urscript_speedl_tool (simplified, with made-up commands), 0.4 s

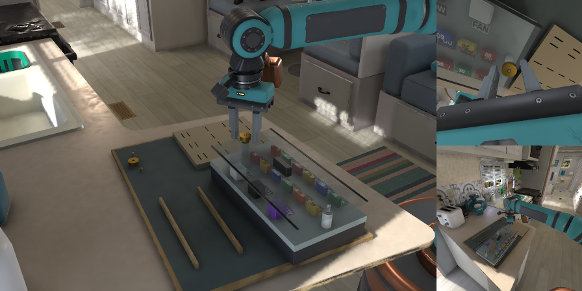R 46 502 881, 0 100 0, -90 0 43, 38. Camera 608, -1 51 86, 100 3 0

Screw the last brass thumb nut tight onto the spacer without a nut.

speedl(in_tool([0.023, 0.073, -0.086, -0.01, 0.00, -0.23]), a=5)
rq_move(167)
